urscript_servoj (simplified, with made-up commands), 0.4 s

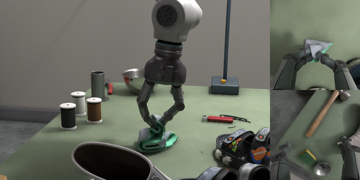R joints 84 3 -84 63 71 -86 -30, 677 35 144, 0 0 -100, 0 100 0, 126, tips 0 -75 146, 12 74 147, -12 74 147. L joints 19 100 -59 85 -61 46 37, 339 631 58, -6 -12 -99, 45 89 -13, 6, tips 0 11 143, 12 -13 146, -12 -12 145. Torso joints 172. Camera 1051 92 367, -80 54 -26, 56 83 0
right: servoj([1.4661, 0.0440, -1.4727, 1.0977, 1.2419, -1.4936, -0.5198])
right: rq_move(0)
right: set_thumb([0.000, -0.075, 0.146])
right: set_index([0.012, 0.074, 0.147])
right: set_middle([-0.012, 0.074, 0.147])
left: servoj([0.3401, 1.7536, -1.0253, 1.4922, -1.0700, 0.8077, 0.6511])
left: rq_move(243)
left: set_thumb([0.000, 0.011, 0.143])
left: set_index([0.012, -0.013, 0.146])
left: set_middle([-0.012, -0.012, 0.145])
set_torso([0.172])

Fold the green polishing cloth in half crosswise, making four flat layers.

right: servoj([1.4660, 0.0436, -1.4728, 1.0966, 1.2420, -1.4936, -0.5201])
left: servoj([0.3384, 1.7430, -1.0256, 1.4756, -1.0664, 0.8114, 0.6398])
left: rq_move(255)
left: set_thumb([0.000, 0.006, 0.141])
left: set_index([0.012, -0.008, 0.144])
left: set_middle([-0.012, -0.008, 0.144])
